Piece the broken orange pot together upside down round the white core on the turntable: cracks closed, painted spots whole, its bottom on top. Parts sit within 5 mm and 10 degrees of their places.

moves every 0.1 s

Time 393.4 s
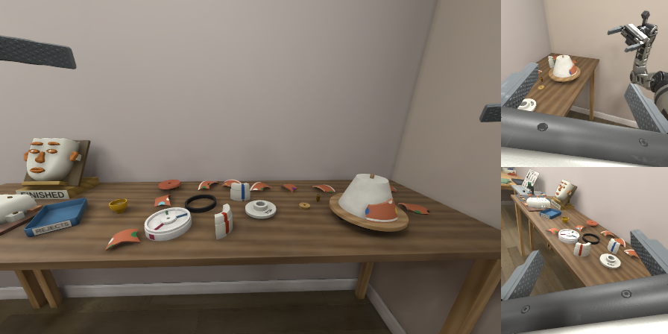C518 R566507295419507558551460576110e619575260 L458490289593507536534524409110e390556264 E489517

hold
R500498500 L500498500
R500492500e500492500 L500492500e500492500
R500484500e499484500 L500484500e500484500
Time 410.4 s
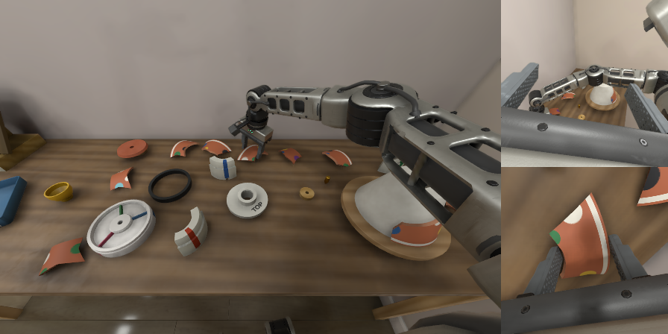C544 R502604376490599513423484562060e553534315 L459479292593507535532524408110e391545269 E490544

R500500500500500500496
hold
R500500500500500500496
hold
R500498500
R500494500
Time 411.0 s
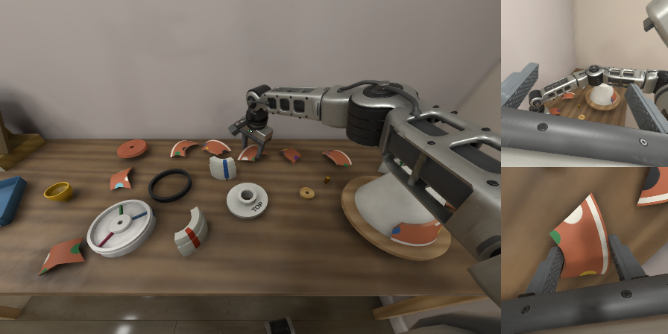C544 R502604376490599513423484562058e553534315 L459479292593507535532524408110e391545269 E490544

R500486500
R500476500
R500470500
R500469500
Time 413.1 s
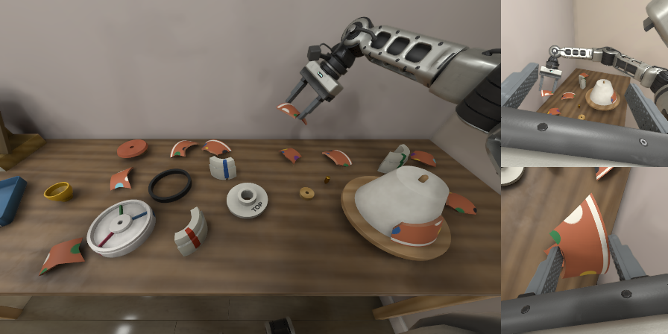C544 R536562376444583506455464582058e591524305 L459479292593507535532524408110e390545269 E490544

R515500496486517505500
R504500499478529503500
R500500499474535502500
R500500500474536502500
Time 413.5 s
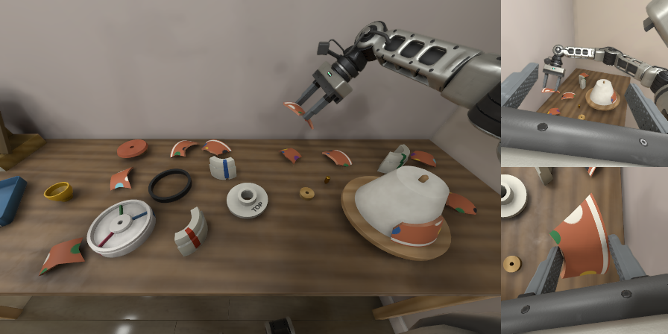C544 R540562375441580504491488599058e594525304 L459479292593507535532524408110e391545269 E490544

R500499500474536502500
R499500500473536502500
R499500500473536502500
R500500500473536502500e500492498
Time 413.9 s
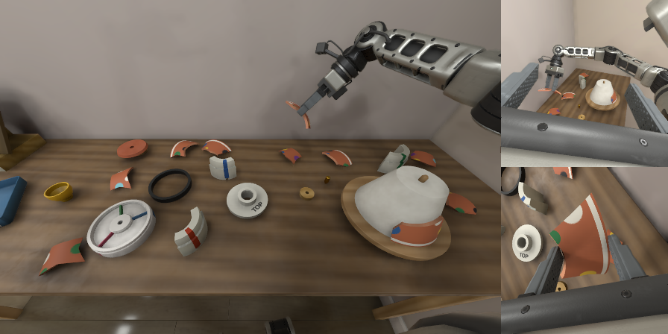C544 R540563375440580504542527586058e594523304 L459479292593507535532524408110e391545269 E490544

R500499500473537502500
R500499500475534501500
R500500500485521501500
hold
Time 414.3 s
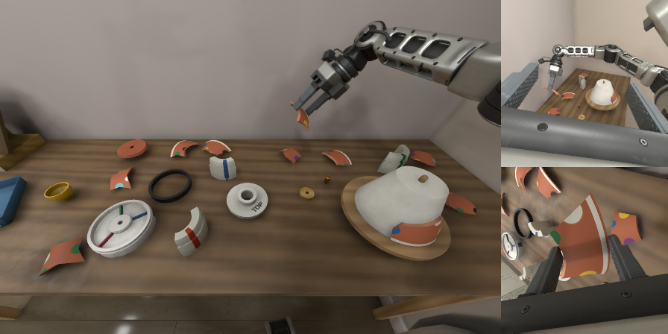C544 R540562375441580504572551546058e594521304 L459479292593507535532524408110e391545269 E490544

R501500500499501500500
hold
hold
R500500500500500500500 B500500499
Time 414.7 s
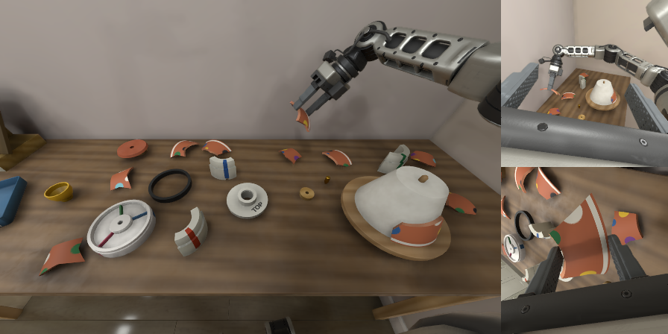C544 R540562375441580504573551545058e594521304 L459479292593507535532524408110e391545269 E490544

B500500492
B500500479
B500500464
R502500499 B500500451
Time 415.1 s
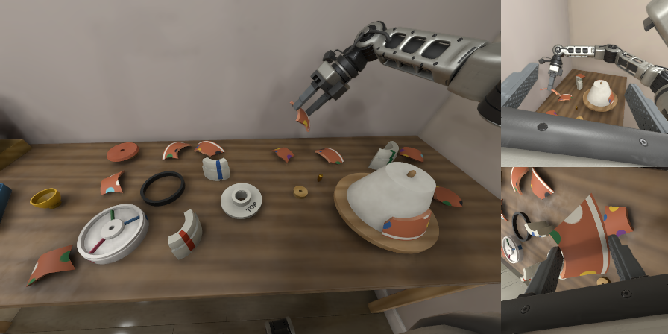C544 R540562375441580504573551545058e594521304 L459479292593507535532524408110e391545269 E490544

R502500499 L502500500 B500500440
B500500433
R501499500 B500500429
B500500428
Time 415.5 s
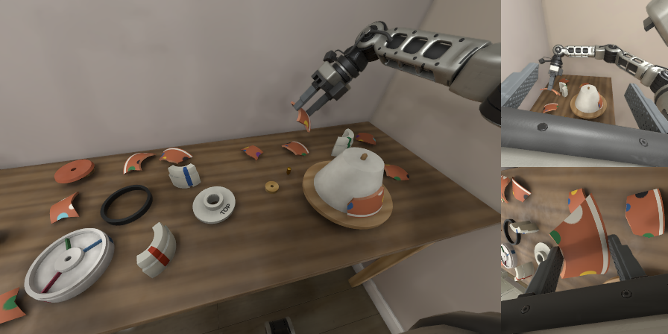C544 R541563375441580504573551545058e594521303 L459479292593507535532524408110e391545269 E490544

L500500500 B500500430
B500500436
B500500445
L499500500 B500500457
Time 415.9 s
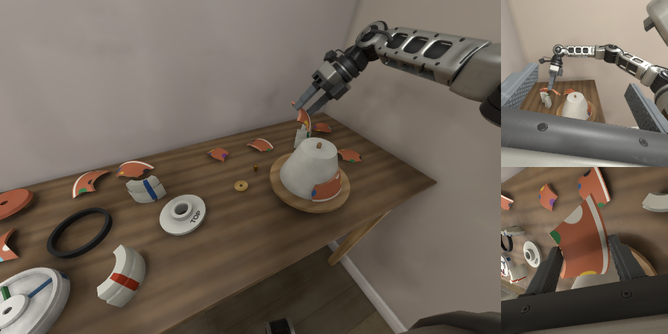C544 R541562375441580504573552545058e596521302 L459479292593507535532524408110e391545271 E490544

R499500500 B500500471
R498500500 B500500486
R497500500 L498500499
hold
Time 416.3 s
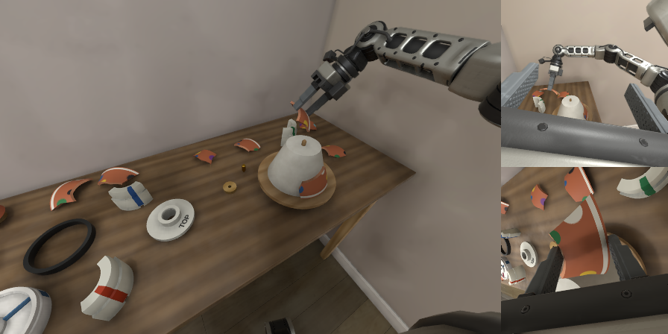C544 R540562375441580504573552545058e594521304 L459479292593507535532524408110e390545268 E490544

hold
hold
R513503493496500504500
R527506486492501508500
